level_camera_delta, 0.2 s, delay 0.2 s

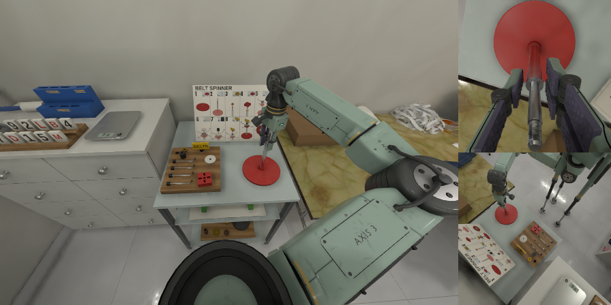R 154 414 458, 0 100 0, -42 0 91, 26. Base. Head -3 45. Camera 586, 0 71 70, 100 0 0

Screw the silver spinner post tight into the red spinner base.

R500500501500405500500 B500500500 E501500
